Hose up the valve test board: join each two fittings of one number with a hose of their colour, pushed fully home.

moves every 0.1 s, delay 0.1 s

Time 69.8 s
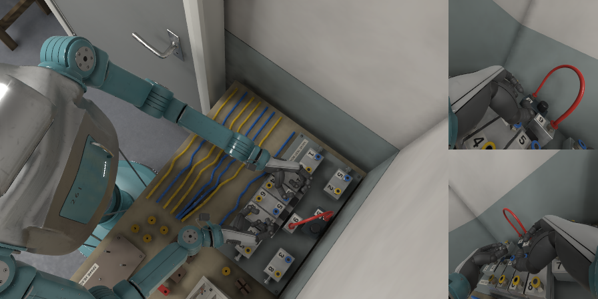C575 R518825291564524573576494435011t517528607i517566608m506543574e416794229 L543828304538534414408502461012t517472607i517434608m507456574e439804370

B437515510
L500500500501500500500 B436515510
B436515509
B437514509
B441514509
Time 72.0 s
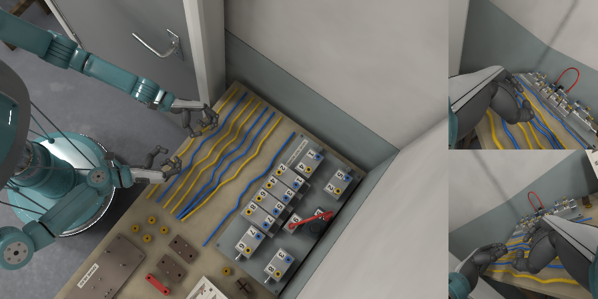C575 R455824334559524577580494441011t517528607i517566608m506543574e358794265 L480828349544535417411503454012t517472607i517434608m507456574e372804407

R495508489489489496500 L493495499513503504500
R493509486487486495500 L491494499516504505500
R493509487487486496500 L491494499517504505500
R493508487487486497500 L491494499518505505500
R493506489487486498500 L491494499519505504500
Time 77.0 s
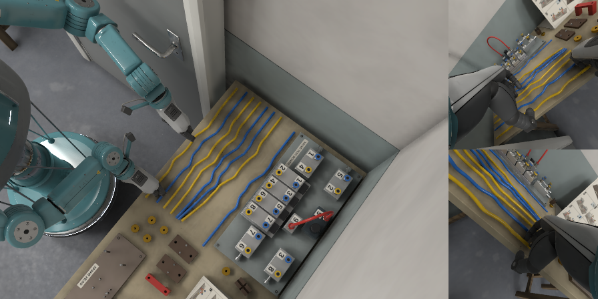C575 R435855315500600500580500439014t517526605i518566606m506543573e365791278 L459823350500600500422500562035t516488611i515419612m507456574e394781421

R500501500t501507498i501492498m500500497
Rt501506499i501494499m500500497
Rt501506499i501494499m500500497
Rt501506499i501495499m500500497
Rt501506499i501494499m500500497
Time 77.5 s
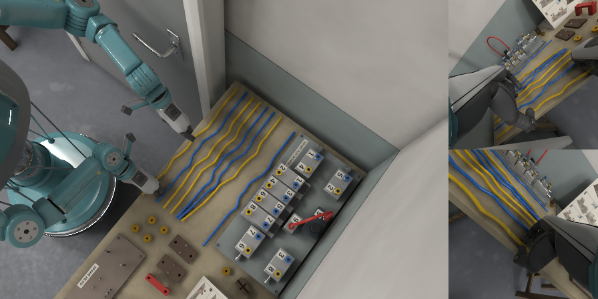C575 R435855315500600500580500439000t518536603i519556604m506543568e365791278 L459823350500600500422500562035t516488611i515419612m507456574e394781421

Ri501494499m500500497
Rt501506498i501493498m500500497
Rt501507497i501492497m500501498
Rt501508497i501492497
Ri501491497m500501499
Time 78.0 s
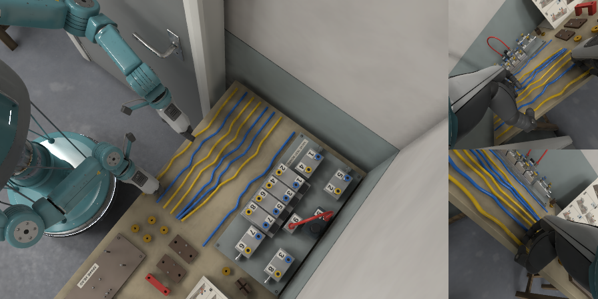C575 R436855315500600500580500439000t518537605i520555606m506544564e365791278 L459823350500600500422500562035t516488611i515419612m507456574e394781421

Rt501509496i501491496m500501499
hold
hold
hold
R499501500t501512494i502488494
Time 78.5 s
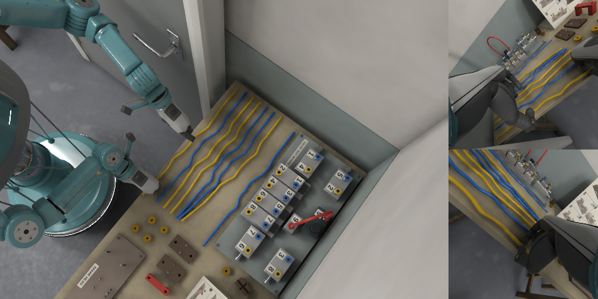C575 R436855315500600500580500439000t518537605i519555607m506545563e365791278 L459823350500600500422500562035t516488611i515419612m507456574e394781421

R499498500t503521487i504481487m500500501
R500492500t504527480i506476480
R499486499t504528479i505475478 L499501499
R495479493i506474477e502495484 L498507498
R490475486t505527479m500500499 L497515496
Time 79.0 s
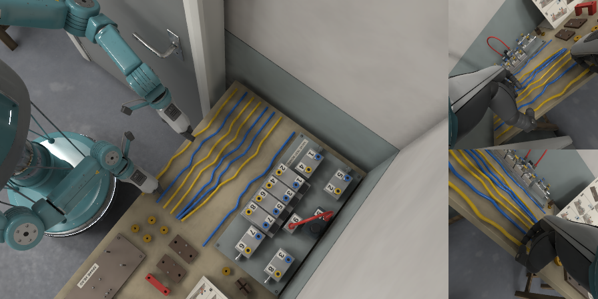C575 R435851314500600500580500439000t517539605i519555608m506545564e365791277 L459824350500600500422500562035t516488611i515419612m507456574e394781421

R483475476 L496520494
R477477468t505527478i507473476 L495521494
R472480462 L496520494
R469484458e478496453 L497518494
R468489456e474493453 L497517496
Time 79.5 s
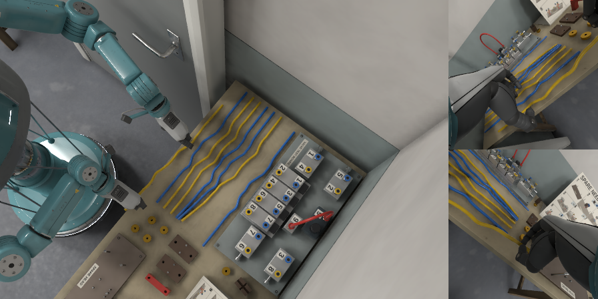C575 R422838297501600500580500440000t517539606i519555608m506545563e357790253 L457835347500600500422500562035t516488611i515419612m507456574e392786418

R468491456e471492455 L497515496
R468494456e467490458 L497514496
R468496457e465487460 L497513496
R470497460e466484464 L498510497
R473498464 L498509498
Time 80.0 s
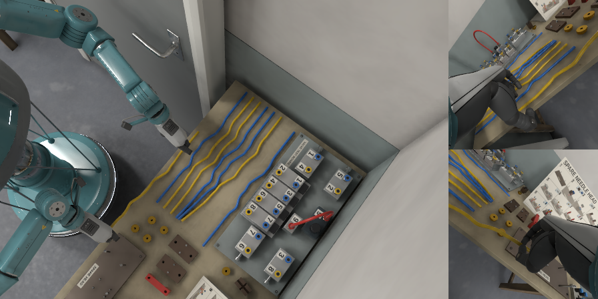C575 R405834274501600500580500440000t517539606i519555608m506545563e340783231 L456842345500600500422500562035t516488611i515419612m507456574e390788415

R478499470 L499507498
R483500476 L499506498
R490500487
R497500496
hold
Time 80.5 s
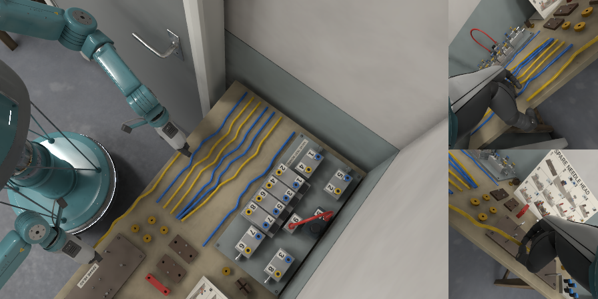C575 R397834264500600500580500440000t517539606i519555608m506545563e330778223 L455844344500600500422500562035t516488611i515419612m507456574e390789414

hold
R500500500
hold
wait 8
L491511492
L483521484500499500500t500498497i500502497
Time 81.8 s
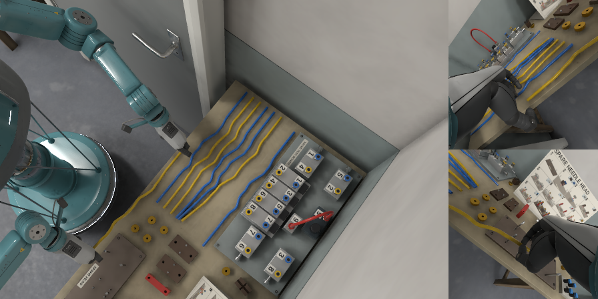C575 R398834264500600500580500439000t517539606i519555608m506545563e330778223 L455844344500600500422500562035t516488611i515419612m507456574e390789414

L486521487t500496500i500503500m500500499
L495514495t500498497i500502497m499500500
L500509500t500499501i500501500
L500506500t500497500i501504499m500500498
L501504499t501497498i501503498m501500500
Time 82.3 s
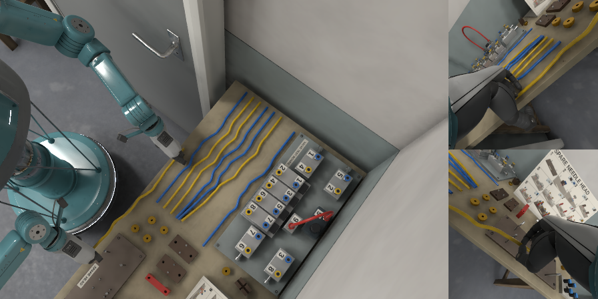C575 R398834264500600500580500439000t517539606i519555608m506545563e330778223 L450853340500600500421500562030t516485610i516422610m506456574e386793411

L502503498t501494497
L503502498t501497497i500501498m500500501
L504501498t500496499i500505500
L504501497
L504501496t501495500i501505500
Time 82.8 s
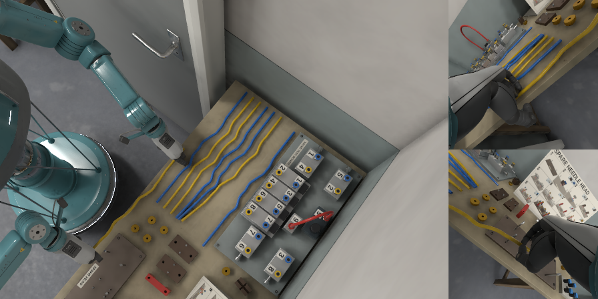C575 R398834264500600500580500439000t517539606i519555608m506545563e330778223 L452854339500600500421500562021t516478607i517428608m506456574e387792408

L504502497t501492500i500505500
L504502497t501492500i501505500
L504502497t501493500i501505500
L503503498t500497500i500505501
Lt500501500
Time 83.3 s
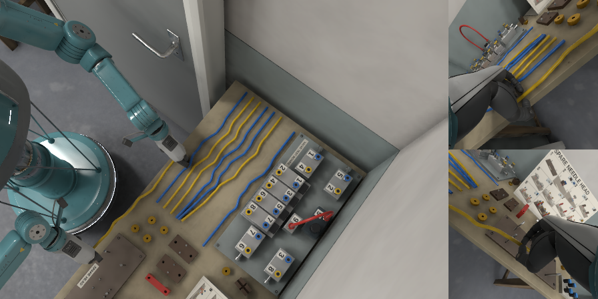C575 R398834264500600500580500439000t517539606i519555608m506545563e330778223 L454855337500600500421500562009t517469606i518436607m506456574e388792406

Lt500501500
Lt500498500i500501500
Lt500498499i500504499m500500499
Lt501493497i502508497m500500497
Lt501491495i502511495
Lt501491496i502509496m500500497
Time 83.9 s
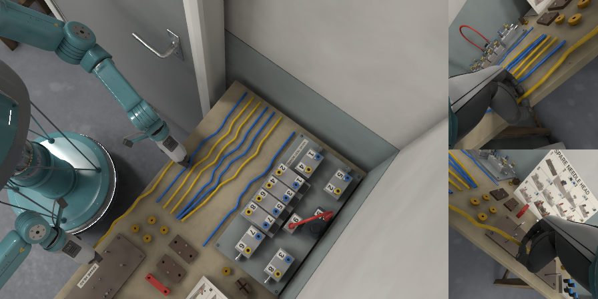C575 R398834264500600500580500439000t517539606i519555608m506545563e330778223 L454855337501600500421500562003t518467605i518441606m506456573e388792405

R500500500 Li501506498m500500497
Lt501494498i501507498m500500497
Lt501493498m500500497
Lt501492497i501508497m500500497
Li501509496m500500497
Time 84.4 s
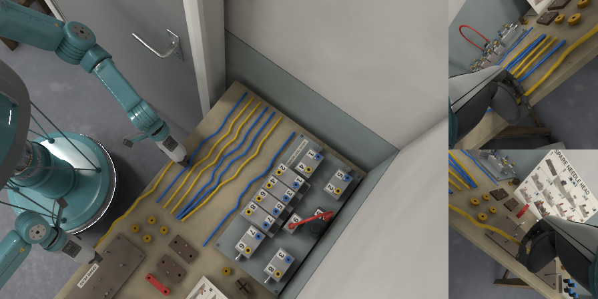C575 R398834264500600500580500439000t517539606i519555608m506545563e330778223 L454855337500600500421500562000t518463605i519445606m506456568e388792405

Lt501491496m500500497
Lm500500497
Lm500499498
Lm500499498
hold
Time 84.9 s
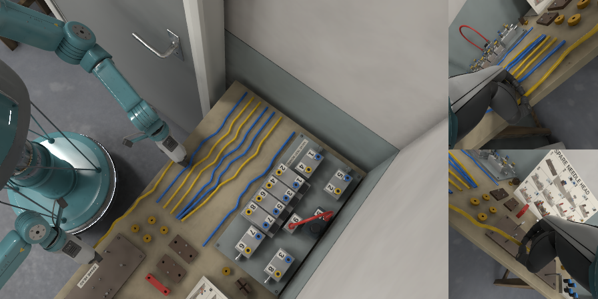C575 R398834264500600500580500439000t517539606i519555608m506545563e330778223 L454855337501600500421500562000t518463605i519445607m507455563e388792405

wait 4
L500501501
L500498501t502483491i503515491m500500501
L500492501t504475482i506523482
R500499500 L501485500t504473479i506525479e505495507
R500495502504499499500 L502482501498500499500t504473479i506526478e504495510
R501492505508498498500 L504482502496500498500
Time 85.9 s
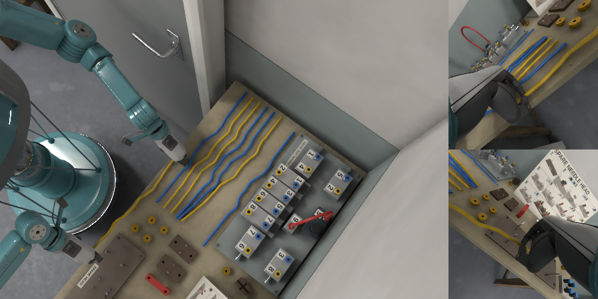C575 R398834264500600500580500439000t517539606i519555608m506545563e330778223 L454852337500600500421500562000t518462605i519446607m507455563e389791407

R500492505513496497500 L504486503493500496500t505472478m500500499
R500494504516496496500 L503491504491500495500i507527476
R500495504518496495500 L503495504490500495500t505472477
R500496505519495494500 L504495504490500494500
R501496506519495494500 L505495504490500494500
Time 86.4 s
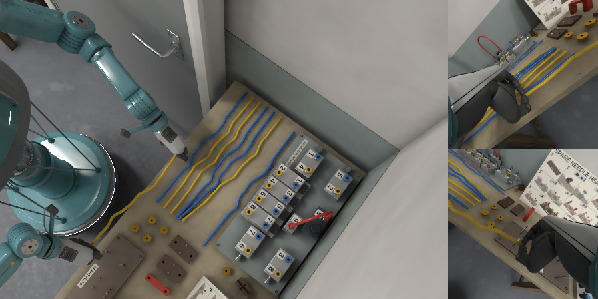C575 R398830267505597523583509445000t517539606i519555608m506545563e323772218 L456845338507599488422513561000t518462606i519445608m507455562e387791414

R501496507519495495500 L505495504490500494500
R501497508519495495500 L505496504490499494500
R501498508519495495500 L506496505490498494500
R502497510519495494500 L506496505490498494500
R502496511518494494500 L507496505490498494500
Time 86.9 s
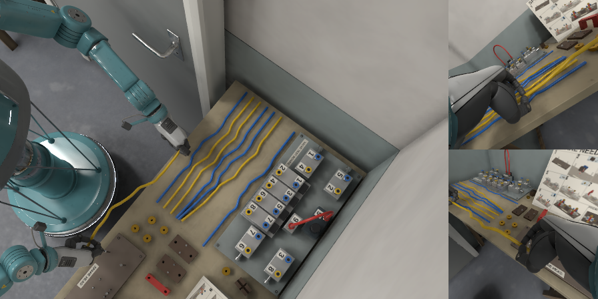C575 R399828272511583555589517458000t517539606i519555608m506545563e315765214 L459842340518594470424533556000t518462606i519445608m507455562e383794419

R502497512518494494500 L507496505489498494500
R502497512518495494500 L508496505490497494500
R502497512516496495500 L507497504491497495500
R502498511513496495500 L506498503493498496500
R503498511511497496500 L505498503494498496500
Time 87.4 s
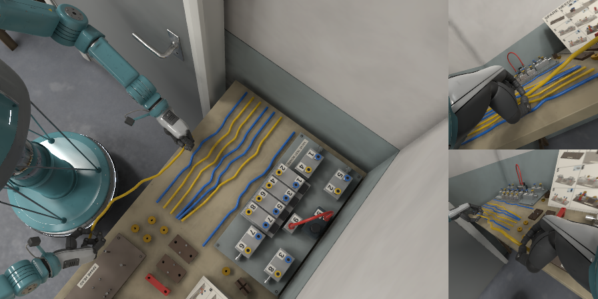C575 R400826280511558581595519473000t517539606i519555608m506545563e316763214 L464840342530583454426551544000t518462606i519445608m507455562e380796422

R503498512512497496500 L506497504493497496500
R503498514513497495500e530487500 L507497504492496496500
R503498516514496494500e527496504 L509497505491495496500
R503498522516494494500e524507508 L510497505489494496500
R504497527517494493500e524515512 L512495506488493496500
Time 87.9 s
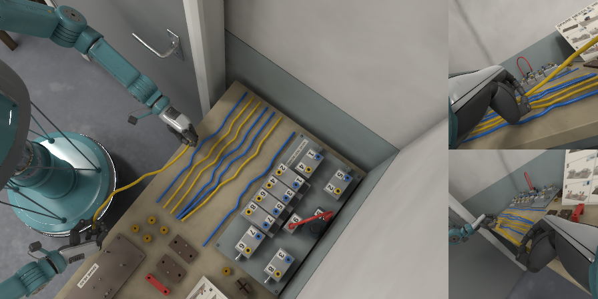C575 R402824287511539591597515482000t517539606i519555608m506545563e327760214 L468838343538575446427560533000t518462606i519445608m507455562e379797421

R506497534517495493500 L515495507487492497500
R508497539517496492500 L517494507485490498500
R509498544514497492500 L518493507485489500500
R510498548511499493500 L518492507485489503500
R511498551507502495500 L518491506485489506500
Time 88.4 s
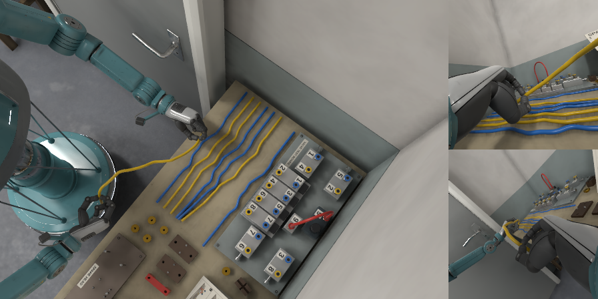C575 R405821306506510599600505494000t517539606i519555608m506545563e339772223 L476834346550558436427568505000t518462606i519445608m507455562e379799414

R511498552503504496500 L517491505485490509500
R511500552499505497500e505532529 L515491504486491511500
R512501550496507499500e502531531 L513490503487493512500
R511502546493508501500e495532532 L510491502488495512500
R510503543492509501500e493530534 L508490501489497512500
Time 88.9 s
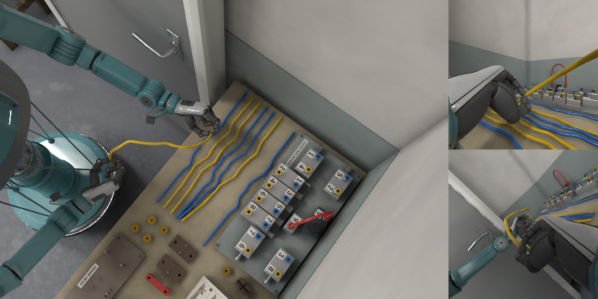C575 R412821333513505599599498487000t517539606i519555608m506545563e343789238 L485829349552550431418552476000t518462606i519445608m507455562e378800407

R509504541492509502500e503522534 L506491500489498512500
R511505541490509503500e516511534 L506490499489499512500
R512507542488510504500e527503536 L504490498490500513500
R512510544487511505500 L502488497489501513500
R512511543487511506500 L500489496489501513500
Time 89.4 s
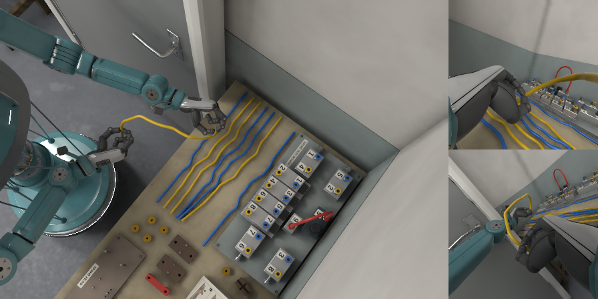C575 R418823355529521593596500471000t517539606i519555608m506545563e348798257 L488823348543546422410526465000t517462606i519445608m507455562e377801399

R511510538488510506500 L499489496491501511500
R508508528491507504500 L498492496494501508500e502499499
R504504514495504502500 L499496497497501504500e502499504
Le502500503
hold
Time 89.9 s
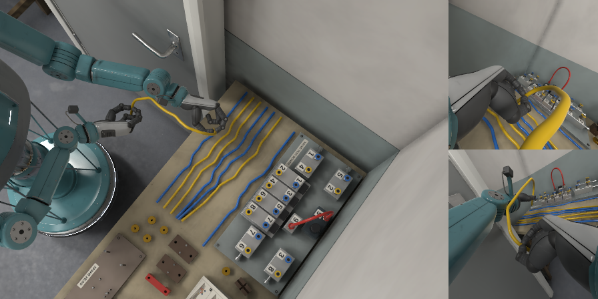C575 R424828371539539583590501457000t517539606i519555608m506545563e357798276 L487819346534541415406505465000t517462606i519445608m507455562e377800396

hold
R500500500
hold
hold
hold
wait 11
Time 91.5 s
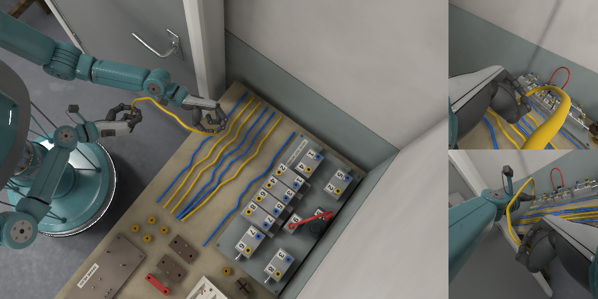C575 R424828371539539583590501457000t517539606i519555608m506545563e357798276 L487819346534541415406505465000t517462606i519445608m507455562e377800396

hold
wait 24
B505500499
B513499498
B523498497
B533498495
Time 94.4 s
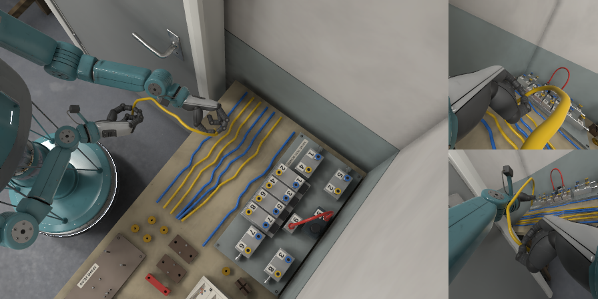C575 R426828371540539583590501456000t517540606i519555608m506545563e359798276 L489819345534541415406505465000t517462606i519445608m507455562e380800395

B542498494
L501500500 B550497493
B556496492
B560496491
B564496490
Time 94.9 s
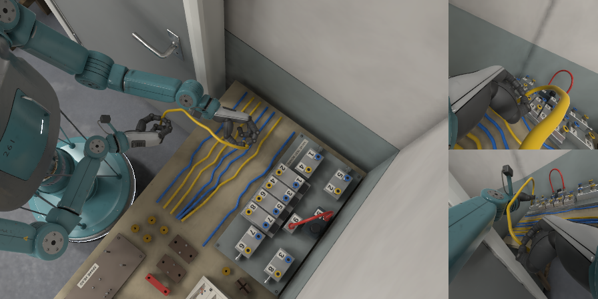C575 R450828361542540582589501454000t517540606i519555608m506545563e381798268 L512819334532541414406505468000t517462606i519445608m507455562e404800387

B566496490
B567496490
B566495490
B564495491
B559496491
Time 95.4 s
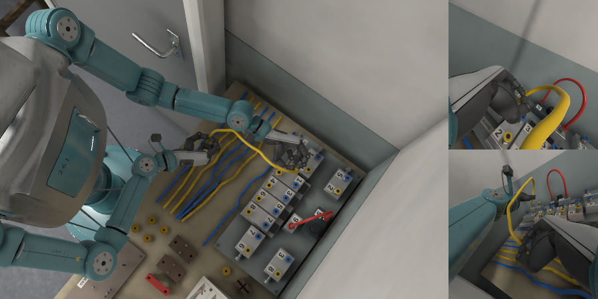C575 R486828346545540580587501451000t517540606i519555608m506545563e413798256 L547819317528541413404505471000t517462606i519445608m507455562e441800374

B554497492
B547497493
B540498494
B531498495
B522499497
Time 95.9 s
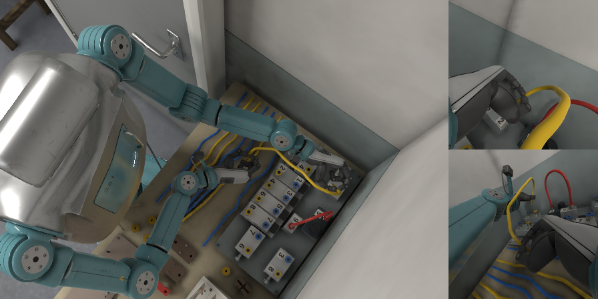C575 R513828333547540579586501448000t517540606i519555608m506545563e438798245 L574819302526541412404505474000t517462606i519445608m507455562e469800362

B512499498
hold
hold
hold
hold
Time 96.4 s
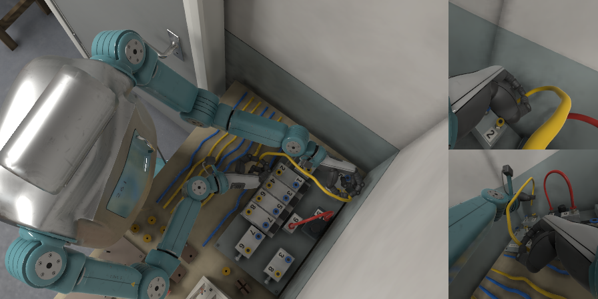C575 R519828331548539579585501448000t517540606i519555608m506545563e443798243 L579819299525541412403505475000t517462606i519445608m507455562e476800360

hold
hold
hold
hold
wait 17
R509498498501499499500 L499503505499501500500
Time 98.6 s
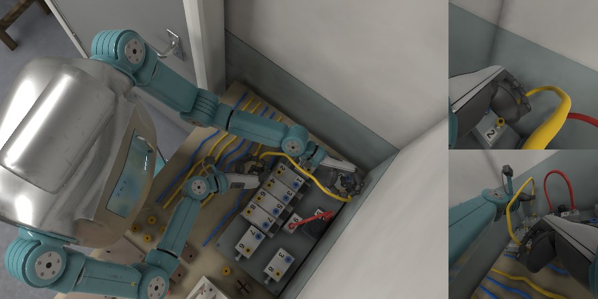C575 R519828331548539579585501448000t517540606i519555608m506545563e443798243 L579819299525541412403505475000t517462606i519445608m507455562e475800360

R519496496502498499500 L498507509497502500500e503500518
R526493494503497498500 L498508508495503501500e506498523
R529491494504495497500 L498508506494503502500e508496522
R529492494504495497500 L498508502493504502500e509495515
R526496495504495497500 L499509500493504501500e508494507
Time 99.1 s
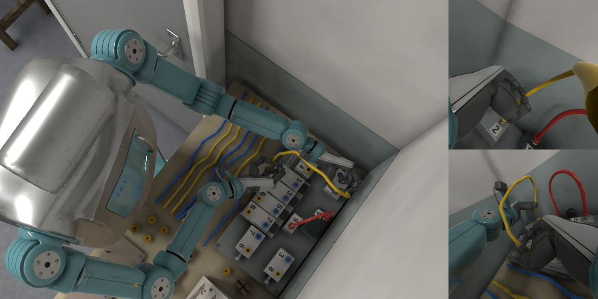C575 R532825328544533584589500454000t517540606i519555608m506545563e448794243 L578822302520533408402501480000t517462606i519445608m507455562e479799369

R517503497503497498500 L500511499e506496498
R508508498 L500513499e502498493
R502507499 L499509498
hold
R500501500
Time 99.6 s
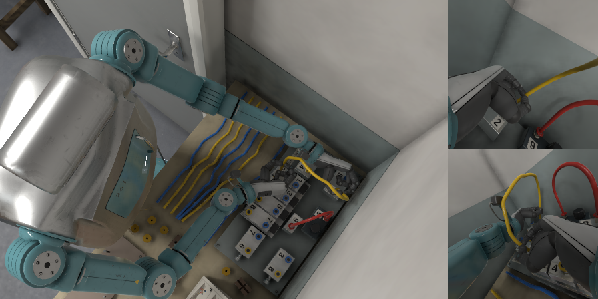C575 R536827327542530586590500456000t517540606i519555608m506545563e448795246 L578827301518530406402501481000t517462606i519445608m507455562e480798368

hold
R500500500
hold
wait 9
R499503500 L501503501
R499505500 L501506501
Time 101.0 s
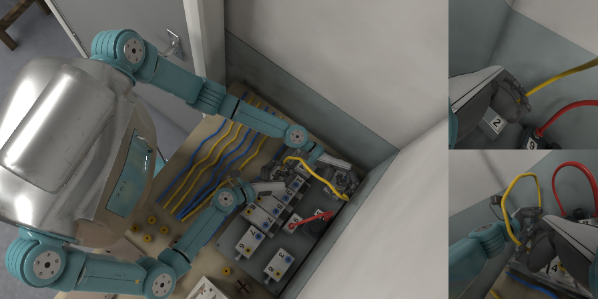C575 R536827327542530586590500456000t517540606i519555608m506545563e448795246 L578827301518530406402501482000t517462606i519445608m507455562e480798367

R499506501 L500507500
R500506501 L500506500
R500506501 L500505500
R500504501 L500503499
R501503501 L500503499
